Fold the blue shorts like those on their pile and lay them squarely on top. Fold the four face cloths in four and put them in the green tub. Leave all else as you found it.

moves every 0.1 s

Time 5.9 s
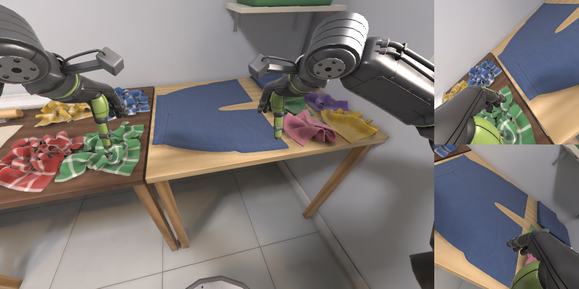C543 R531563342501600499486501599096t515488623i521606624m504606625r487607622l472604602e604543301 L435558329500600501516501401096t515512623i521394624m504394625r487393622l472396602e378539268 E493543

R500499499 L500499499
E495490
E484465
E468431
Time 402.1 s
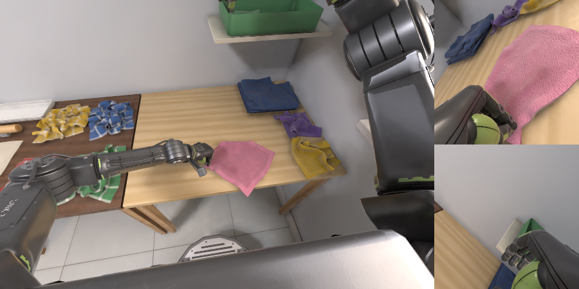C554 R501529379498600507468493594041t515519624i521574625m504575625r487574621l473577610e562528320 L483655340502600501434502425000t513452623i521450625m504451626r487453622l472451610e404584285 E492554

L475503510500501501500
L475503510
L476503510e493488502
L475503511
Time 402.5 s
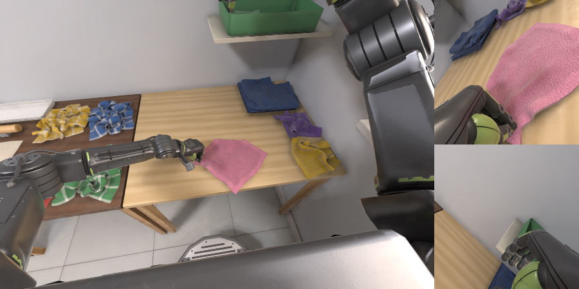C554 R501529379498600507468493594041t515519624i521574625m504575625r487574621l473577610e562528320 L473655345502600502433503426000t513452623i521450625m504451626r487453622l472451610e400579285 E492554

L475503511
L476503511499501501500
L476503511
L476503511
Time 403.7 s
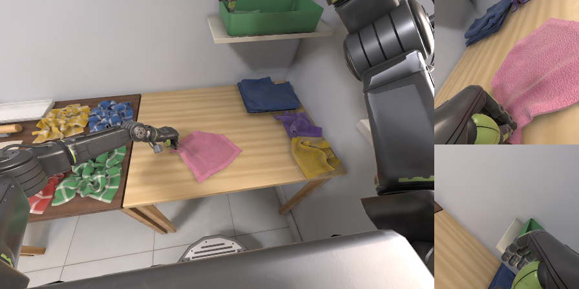C554 R501529379498600507468493594041t515519624i521574625m504575625r487574621l473577610e562528320 L445655360502600502432502427000t513452623i521450625m504451626r487453622l472451610e395574283 E492554

L478503511
L478503511
L478503511
L479503511
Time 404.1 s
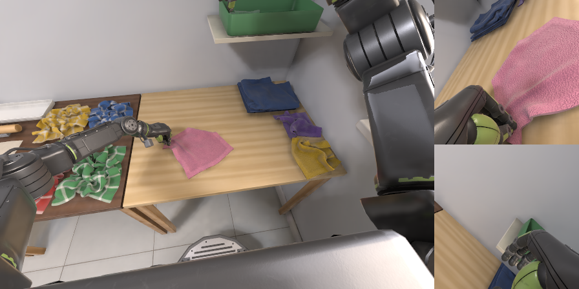C554 R501529379498600507468493594041t515519624i521574625m504575625r487574621l473577610e563528320 L436655365502600502432502427000t513452623i521450625m504451626r487453622l472451610e396577283 E492554

L483503509
L487503506
L493503502
hold
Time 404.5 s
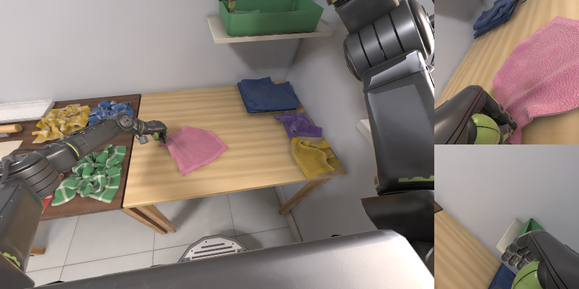C554 R501529379498600507468493594041t515519624i521574625m504575625r487574621l473577610e562528320 L432655368502600501432502427000t513452623i521450625m504451626r487453622l472451610e398578284 E492554

hold
R502506497 L499499497e500496502
R504515495 L500494497
R507524492 L502487498500499501500
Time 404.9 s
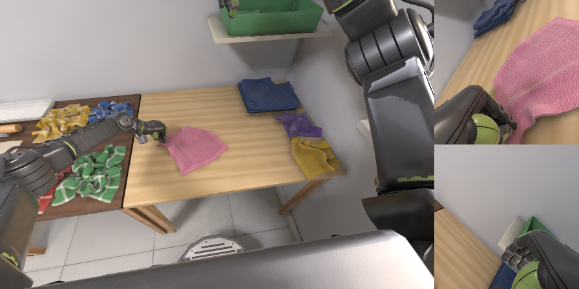C554 R502534378498600507468493594041t515519624i521574625m504575625r487574621l473577610e565530320 L432654367501600501432502427000t513452623i521450625m504451626r487453622l472451610e398577284 E492554

R509529490 L504481497500498500500
R511532489 L506482496500497500500
R511533489 L508489495500497500500
R510533490 L511494495500495500500
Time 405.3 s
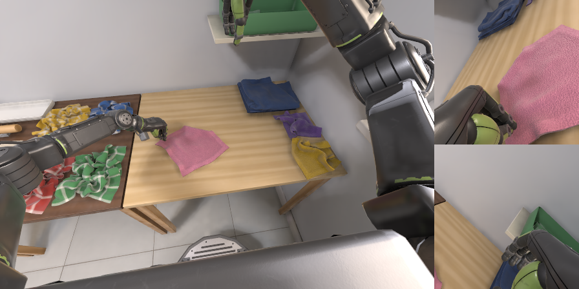C554 R507548374498600507468492594041t515519624i521574625m504575625r487574621l473577610e574541320 L434648366501600501436502423000t513452623i521450625m504451626r487453622l472451610e394572283 E492554

R508533490 L515497492500492500500t502501500i499502499m500500498r500496500l500496500
R508533490 L521498489500491500500
R509533491e517519493 L526499487500491500500t502499499i500502499m499500499
R509534491e517517492 L530499485500491500500t502493497i500506498m499502499
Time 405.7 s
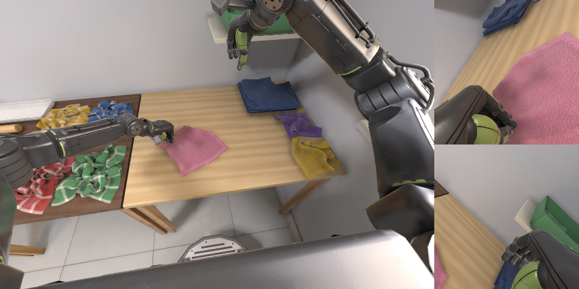C554 R510563370498600507468492594041t515519624i521574625m504575625r487574621l473577610e582551317 L444648362501600502446502416000t513454623i522448626m504449625r487450622l472448610e393567284 E492554

R509534490 L531499484499490500500t501499499i500503499m499501500
R508533490 L530499485499490500500t501501500i500502500
R508533491 L529499486500491500500m501500500
R507533492 L524499488500491500500
